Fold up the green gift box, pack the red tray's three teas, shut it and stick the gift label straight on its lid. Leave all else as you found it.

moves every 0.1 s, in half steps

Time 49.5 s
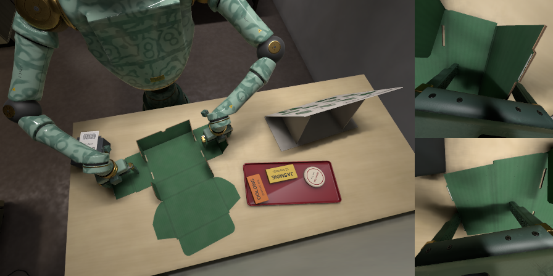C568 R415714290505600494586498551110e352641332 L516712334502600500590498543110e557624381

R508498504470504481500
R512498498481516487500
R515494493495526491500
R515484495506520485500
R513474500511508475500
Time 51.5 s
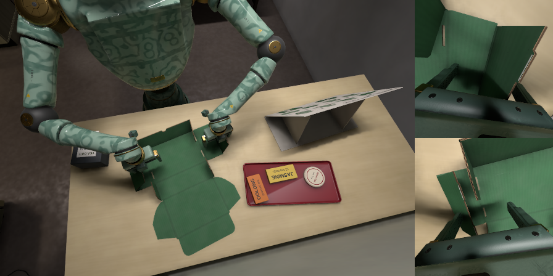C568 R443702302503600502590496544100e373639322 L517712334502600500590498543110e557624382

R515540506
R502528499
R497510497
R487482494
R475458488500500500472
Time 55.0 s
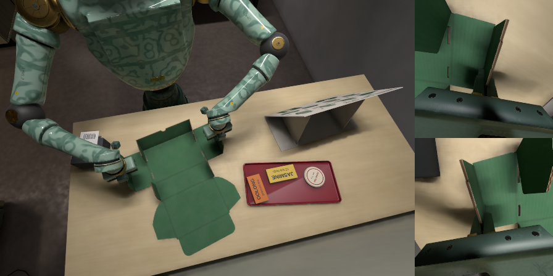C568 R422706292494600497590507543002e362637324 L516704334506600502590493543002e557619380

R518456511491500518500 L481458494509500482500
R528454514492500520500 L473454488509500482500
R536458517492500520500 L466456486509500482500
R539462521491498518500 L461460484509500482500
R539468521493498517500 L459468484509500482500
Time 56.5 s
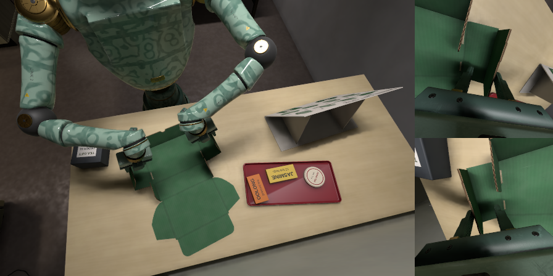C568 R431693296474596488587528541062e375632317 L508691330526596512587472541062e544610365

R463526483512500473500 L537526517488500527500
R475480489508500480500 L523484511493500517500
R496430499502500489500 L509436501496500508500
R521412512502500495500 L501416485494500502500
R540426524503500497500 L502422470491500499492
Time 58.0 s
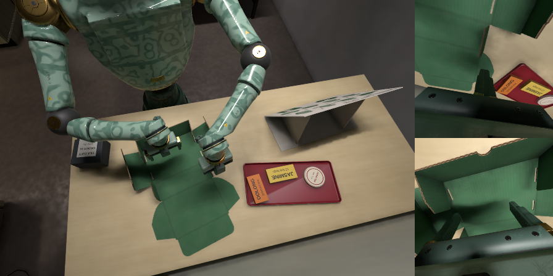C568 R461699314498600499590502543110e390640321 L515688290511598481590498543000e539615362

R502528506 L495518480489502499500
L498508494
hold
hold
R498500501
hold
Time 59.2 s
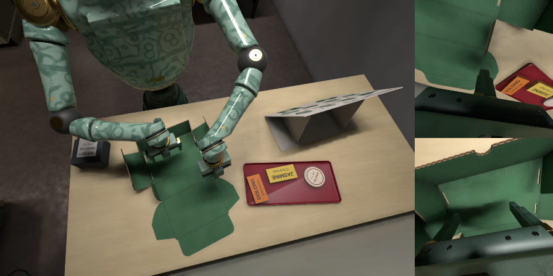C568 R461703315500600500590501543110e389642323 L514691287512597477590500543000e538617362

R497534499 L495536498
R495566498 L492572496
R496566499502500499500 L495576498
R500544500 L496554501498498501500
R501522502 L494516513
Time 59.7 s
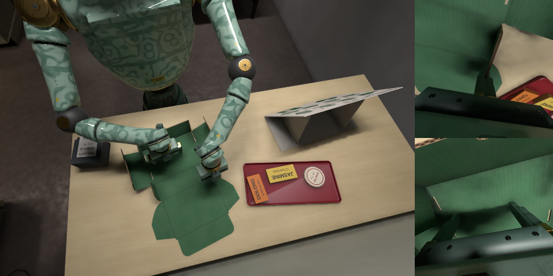C568 R460713314499600500590501543110e390646326 L513705287511597477590500543000e531625362

R499504503 L502488499500500500500
hold
R500500500
hold
hold
R500504500 L501508502
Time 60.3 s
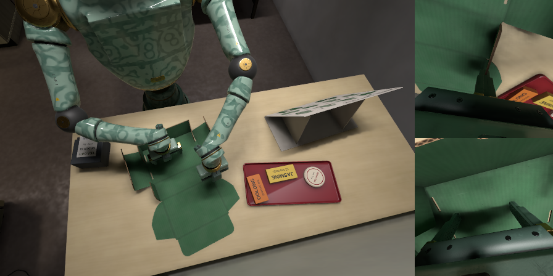C568 R460714314500600500590500543110e390647326 L513703287511597477590500543000e531624362

R500510500 L501516504499502498500
R500512500 L496502512
R500516500 L490480520
L491466524
L488462525
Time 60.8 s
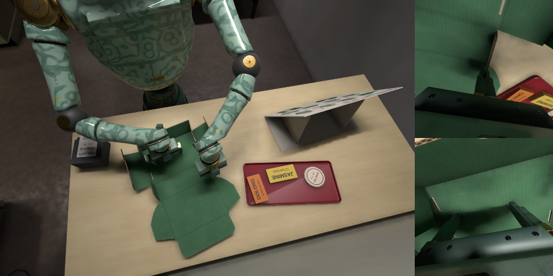C568 R460714314500600500590500543110e390647326 L512701291512596476591499542000e536623363

L485462530
R500518500 L481464538
L478470548
L474478553e527478510
L473488556
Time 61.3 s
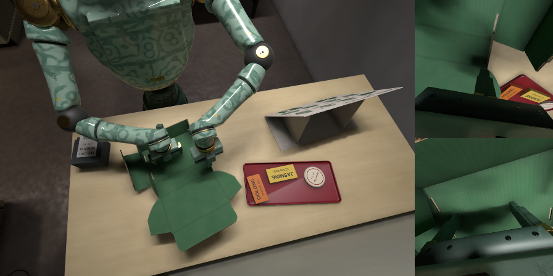C568 R460714314500600500590500543110e391647326 L507691301512596475591499542000e544617366

L474496560
L474506560
L474514555
L479520549
L483522542
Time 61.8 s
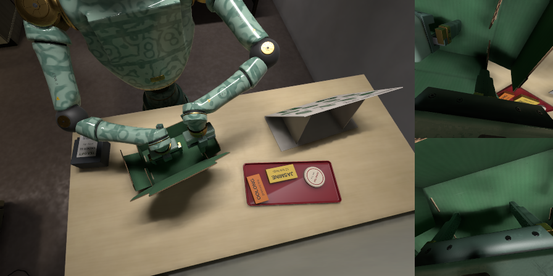C568 R460714314500600500590500543110e391647326 L500691315512596475591499542000e548616369

L485520530
R500510500500500500486 L490516520
R500476500496500499500 L495512510
R499436498490500497460
R496406495482500491467
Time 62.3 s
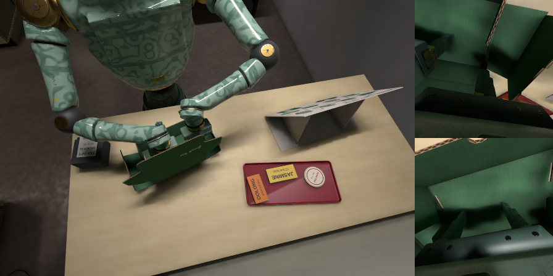C568 R460710314500600498590501543081e389645325 L498694320512596476591499542000e548618370

R485406493477500489464
R461420486475500489500
R437440481473500490491
R419468479473500488500
R413494479475500488500
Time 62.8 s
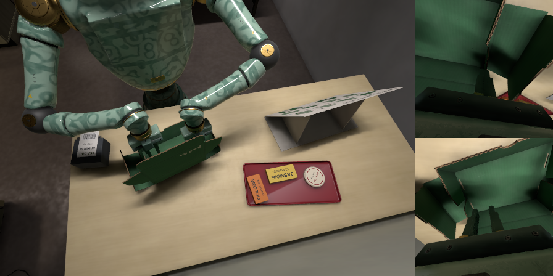C568 R448689310512596474590500543024e369638322 L498694320512596476591499542000e548618370

R432532481475500488500
R456564483475500489500
R478580491480500492500
R491582499487500494500
R501560496492500496500
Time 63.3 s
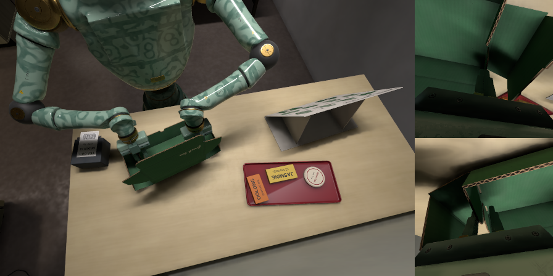C568 R438704306521587456590500543024e355644333 L498694320512596476591499542000e548618370

R504542494497500499497
R508526487
R509516478500500500495
R510512473e517498488
R509510471e516496486
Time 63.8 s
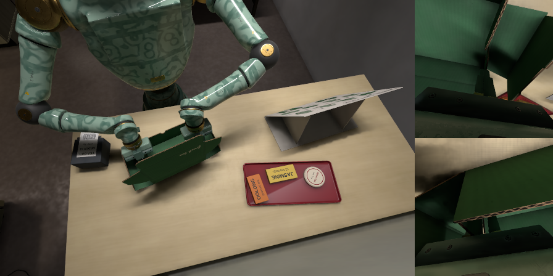C568 R440711302521587456590500544015e358646332 L498694320512596476591499542000e548618370

R506506481
R501504491498500501484
hold
L502496499
R499506498 L504452499
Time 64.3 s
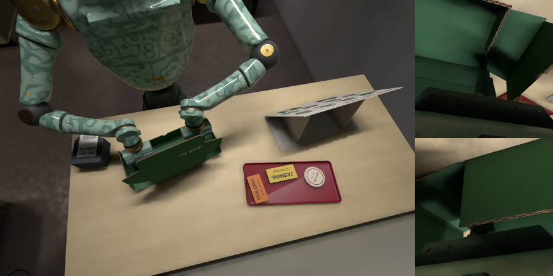C568 R441711300521587456590501544002e359645331 L498694320512596477591499542000e548618370

R499508498 L509410501498500501511
L538412512494498508500
L570436525491498516512
L593464532484498527500
L602484533478498535512
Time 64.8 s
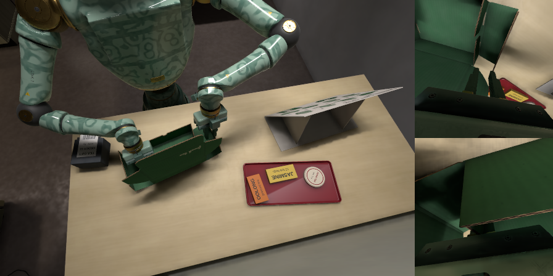C568 R441711300521587456590500544002e359645331 L511675325501595469589513543023e565609386

L598502534475496538500e575506665
L591518530473496539505
L556552517473498539500
L522586503473498539500
L498582494475496538500
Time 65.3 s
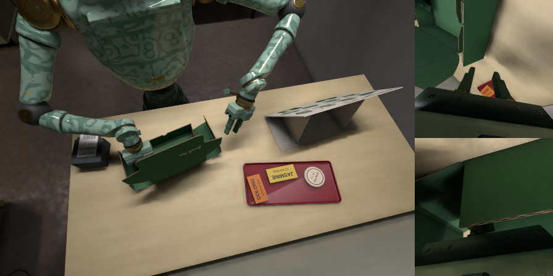C568 R441711300521587456590500544002e359645331 L529685331470579447577553536040e576614419

L490560495476496536500
R497508499500502500500 L492530496484498522500
L497512497
hold
hold
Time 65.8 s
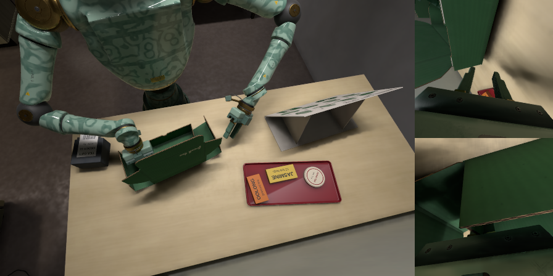C568 R441711300521587455590500544002e359645331 L528694331459566437566569530040e575618420

hold
hold
L499500498
L497500497
hold
hold
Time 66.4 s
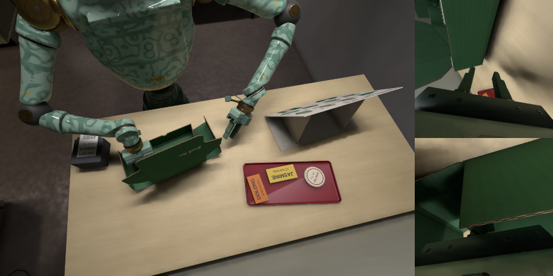C568 R441711300521587455590500543002e359645331 L528694330459567438566569530040e575618419

hold
L491534499500498500500
L478560499
L465540491
L458500483
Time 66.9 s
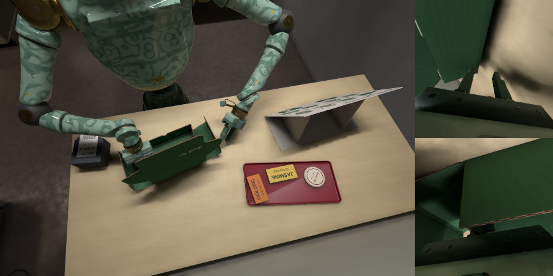C568 R440711300521587455590500543002e359645331 L522701329459567437566569531040e572626418

L457478481
L460470482
L460470482501500497500
L455474479502500493500
L445482476504498492500
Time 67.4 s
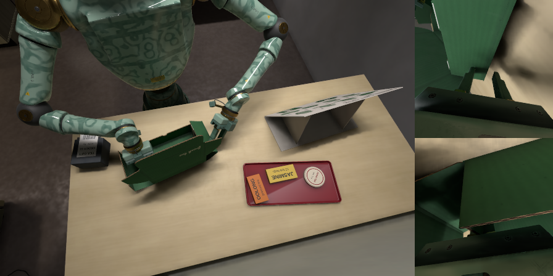C568 R440711300521587455590500543002e359645331 L511694324462569438568566532040e569632415

L437488475504498492500
L446490478504500488500
L458492483507500485500e478512453
L465496484507500483500
L468502488509502482500
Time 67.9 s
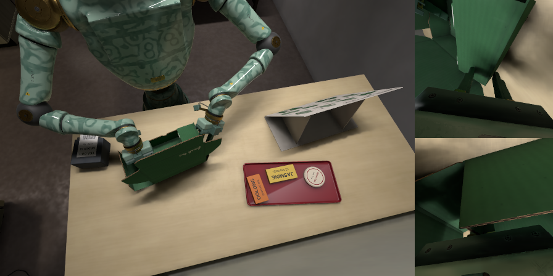C568 R440711300521587455590500543002e359645331 L499693318472576442576555536040e562638404

L478508491513502477500
L490512495516500471500
L493518498516500467500
L494522500516500467500
L496528499516500467500
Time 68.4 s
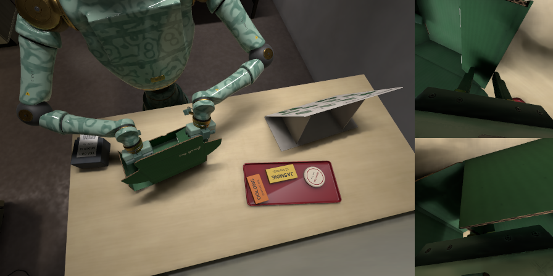C568 R440711300521587455590500543002e359645331 L497696317496588454587526542040e554639391

L496532499516502467500
L496536499516502467500
L500540500515500470500
L509538501509500482500
L518534504502500493494
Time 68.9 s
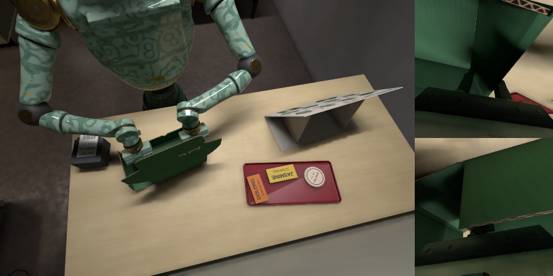C568 R440711300521587455590500543002e359645331 L497704317518591463590499543039e543642381

L516530505
L505526502498500501495
L497526499e496504499
R500508500500500500538 L500528500
L503522501
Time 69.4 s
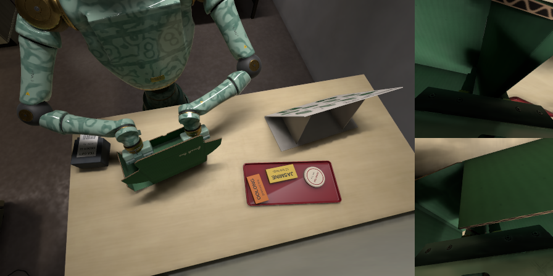C568 R441711300521587456590500543032e360645331 L498708317518591462590500543031e542643381

L503520501
hold
R499498498
R497460499
R499414498497500499500
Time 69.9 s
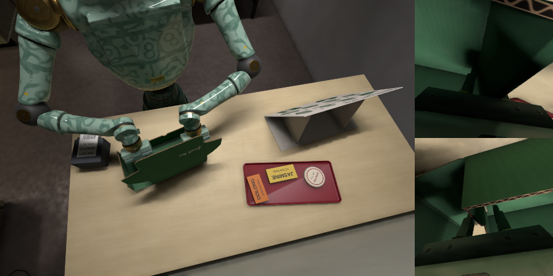C568 R440706300521587455590500543040e359644331 L498709317518591462590500543032e542643382

R500392500
R499390498501500497500e487458475
R490394491509498489500e468444479
R477408482516498478500
R450438466520498472500
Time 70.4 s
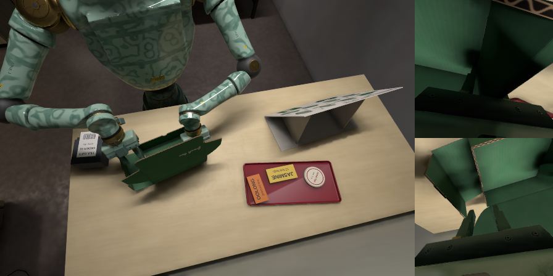C568 R437679297531587462589487543040e350632327 L498709317518591462590500543031e542643382

R430468450520498472500
R421484440519498470500
R421492440519498470500
R426512443519498470500
R439536451517498469500
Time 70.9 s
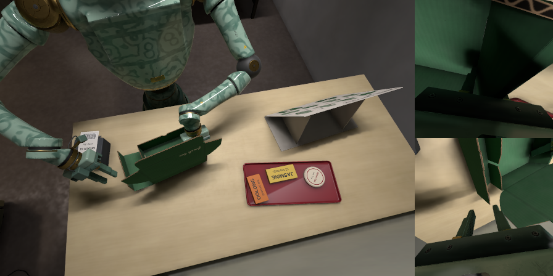C568 R416679282554581479581456539040e331619336 L498709317518591462590500543031e542643382

R469566470517498469500
R497588492518498471500
R511582502518498473500
R513558506516498473500
R510528503509498482500
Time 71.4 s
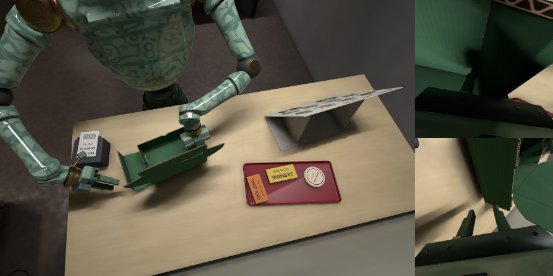C568 R415698281573567492566432531040e335631338 L498709317518591462590500543031e542643382

hold
R503500501
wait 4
R502500499
hold
hold
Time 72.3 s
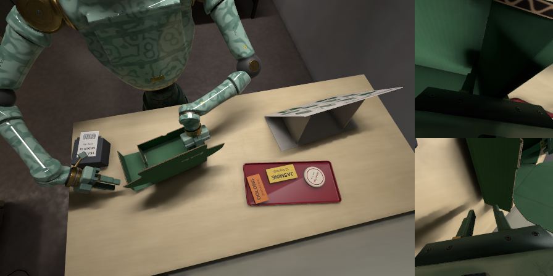C568 R415698281574567492565431531040e336632339 L498709317518591462590500543031e542643382

hold
R504538501
R512570504501502502500
R525548512
R535500516
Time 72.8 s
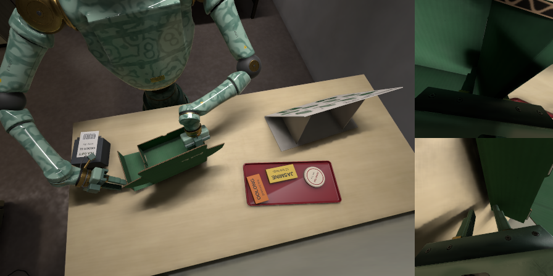C568 R419706283574567492566431531040e340638339 L498709317518591462590500543031e542643382

R535478516501500502500e496484489
R528474514
R527476512
R529476511
R532478514499500503500
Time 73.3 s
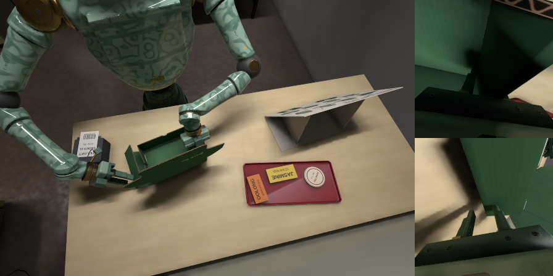C568 R427700286573568492567432531040e339634337 L498709317518591462590500543031e542643382

R540478518498500507500
R553484526497500510500
R562488532495498510500
R552494529496498512500
R538496519495500516500
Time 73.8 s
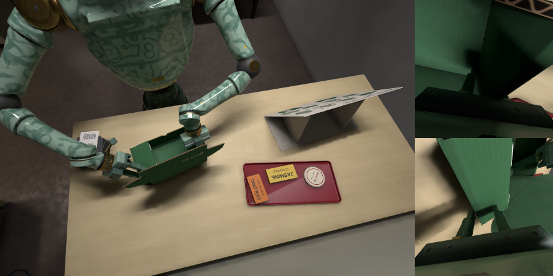C568 R440696293566574489572440534040e343633332 L498709317518591462590500543031e542643382

R532498514493500517500
R532502512493500517500
R520508510491500524500
R510514505488500532500
R504518501484500535500
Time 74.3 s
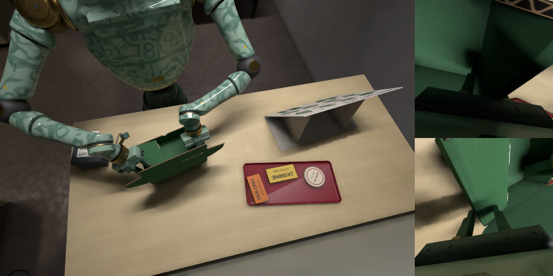C568 R445697295548585481584461539040e351634328 L498709317518591462590500543031e542643382

R503524501484500535500
R502526499484500535500
R500530500486500534500
R500534500486500534500
R499538498486498532500
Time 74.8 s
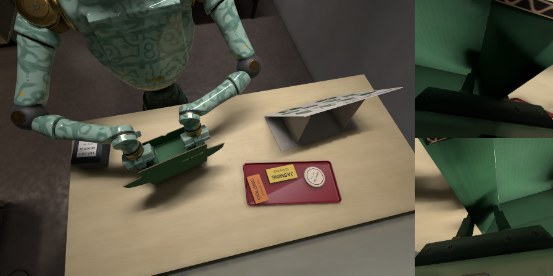C568 R446704296521592467590494543040e363638324 L498709317518591462590500543031e542643382

R491534492490498520500
R483528489494500508490 L503510501
R484522491 L508498499504502499500
R490518495 L513488500
R485514493 L520486502
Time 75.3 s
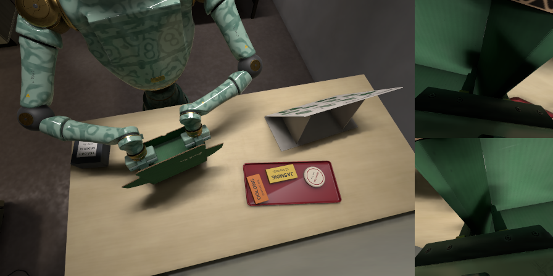C568 R445708294517592464590500543031e366641325 L498708317516591462591501542031e543643382

R475512489 L528494507
R468510488 L533500510
R465510484 L535502511
R463508483496502512500 L534502512504498488500
R464506483493502517500 L531500511507498483500
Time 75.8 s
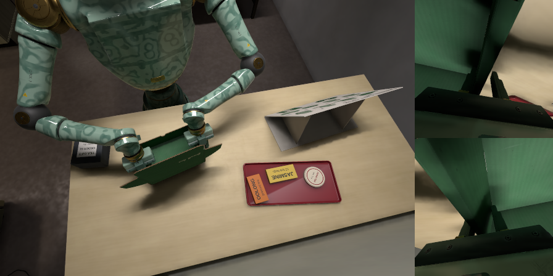C568 R442709294518592464590500544033e364640325 L501707319519591463591498542032e546642383

R464506481490502520500 L532498508507500483500
R462506481489502523500 L535500509506498481500
R464510481487504530507 L535506509511498475507
R471518484486504534500 L530510507513498470500
R477528487488502527500 L525520504511498475500
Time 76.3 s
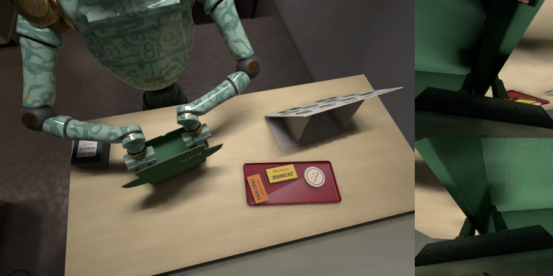C568 R441708293504590457589516543032e368641324 L502707319530590468590484541032e541642380

R479540488 L520530504
R482544489 L518536502
R482544489 L517540501505498490500
R486544490 L515540499e485506494
R489548491 L512542498
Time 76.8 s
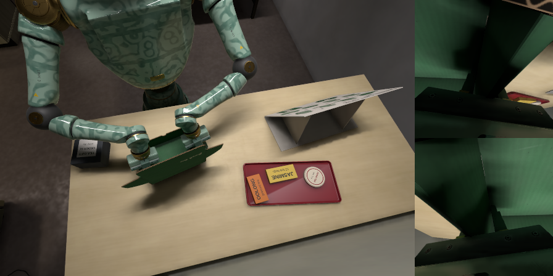C568 R442711293502590456588519543031e371643325 L502710319531590469590482540030e538643378

R502506493502500499510 L502504493502500499500
hold
R501506489496502501492
hold
L501506502
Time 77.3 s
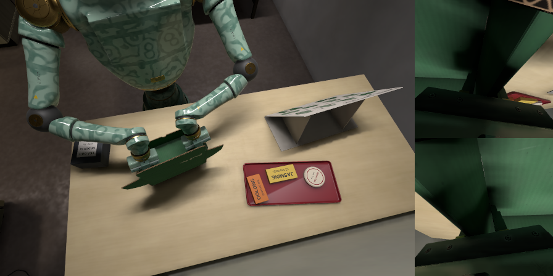C568 R442711292503590457588518543032e371643325 L502710318531590470590483540030e539642378

R498506501
R500498500501502496500 L501498497494498502500
R500490500502504489500 L504490494492498507500
R495490498505502484500 L509488497489498512500
R485496494506500481500 L513492502491500516500
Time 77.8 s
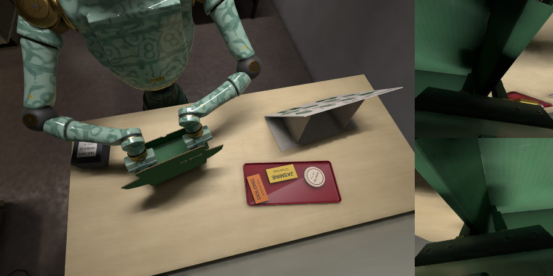C568 R442710292510591460590509543032e368642325 L502708317525591465590491542030e542642380

R480498492504500488497 L517498507495500510500
R475498489 L522502509
R472500486495502510500 L526502508504498492500
R474500486493502515500 L523500507506498485500
R474500486 L525500506506498485500
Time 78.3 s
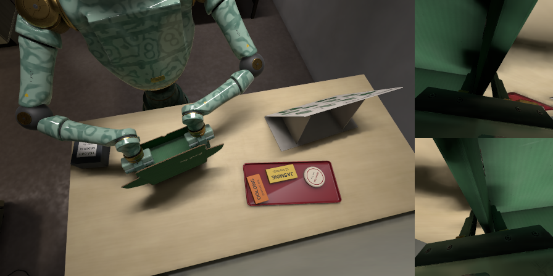C568 R440709291512591461590506543031e364641326 L503707318523591465591493541032e545641382

R474500486495502510500
hold
hold
R479508488490502520500 L523510507508498480500
R482512489487502530500 L521514506511498471500
R483518489489502525500 L520520504509498476500
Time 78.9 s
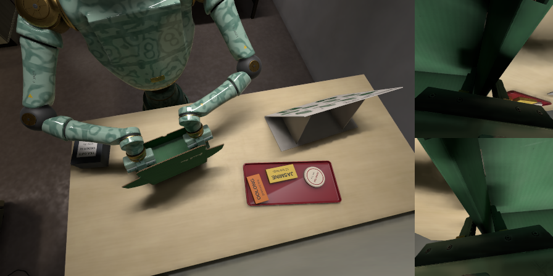C568 R440710292506590457589514543031e368642325 L503708318530590467590485541032e541642379

R483528489e519504500 L518526504
R484534491 L516536503506498492500
R486536490 L514538504
R489540491 L511540502
R491542492 L510544499
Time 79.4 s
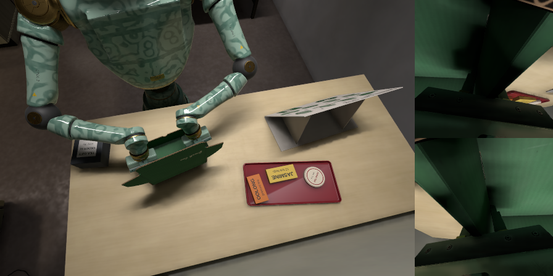C568 R441712292503590456589518543030e371642325 L503710318532589469590482541031e538643379

R493544492 L508544499
R496544493 L508546499
R501506491502500499500 L501506491502500499500
hold
hold
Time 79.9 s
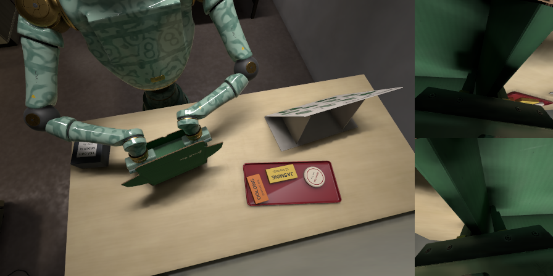C568 R441712291505591459588515544029e370642325 L502710317529591470591484539030e539643378

R497508499495502504500
hold
hold
R501504497494504506500 L501504496497498492500
R504494499491506510500 L497494492498496488500
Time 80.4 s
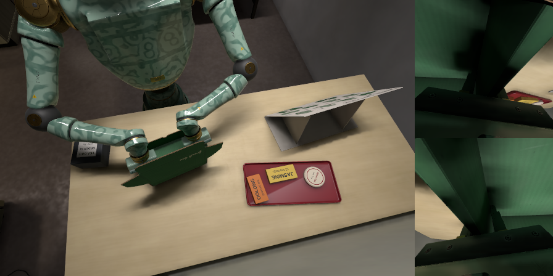C568 R441711291502590457588518543029e372642325 L503710316532590470590482540030e538643378

R504472505492504507500 L492472496
R502442512 L491444503
R497420516 L493420511499500498500e516472490
R496412514500498500500 L496416512e516466486
R501412516506490500500 L498426507
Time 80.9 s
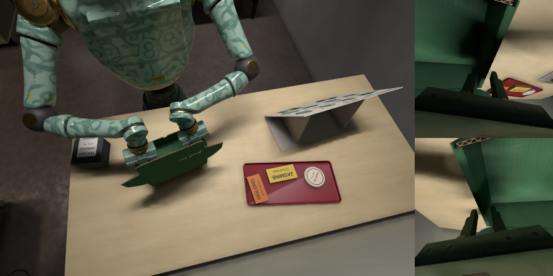C568 R441696293499589454589522541029e370639323 L501694317535588470589479541030e539638375

R506418525512482498535 L504444505
R516436558514476497500 L518458515
R520458590516474497540 L534470526
R525488610516476497537 L545490533
R525512616516476497500 L548506534
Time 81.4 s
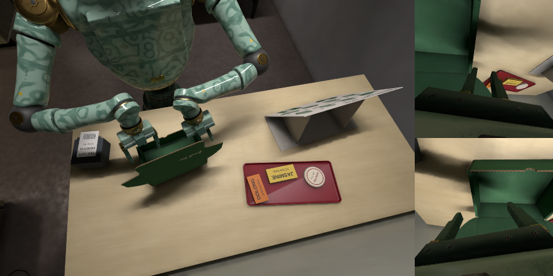C568 R445681311510593466579514560101e368634321 L507684322535588470589478541030e547633378

R525518618516476497500 L548514534
R524512614516476499500 L548510534
R520502595514480497500 L542504530
R514494567510486499500 L529498522
R506496536506492500500 L514498510
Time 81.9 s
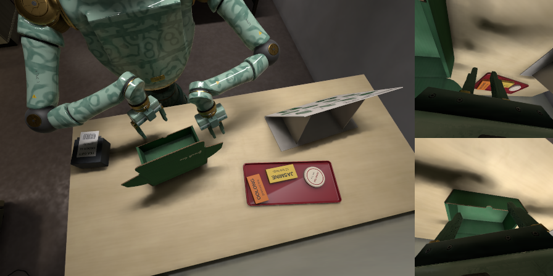C568 R451683337517596480566504575101e374639322 L518686331535589470589478541030e557632388

hold
hold
hold
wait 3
L501500502
hold
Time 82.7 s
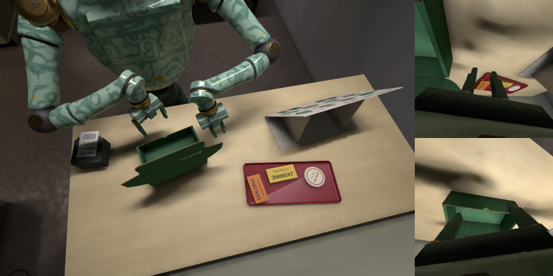C568 R451683339518597481566503575101e375640322 L519686331536589470589478541030e557632389

hold
hold
R501494502e500484494 L501494502
R501480502e502456487 L501478502e494494508
R500462500e501432485 L498462501e488488515
R498454501e500422487 L498454501e487480517
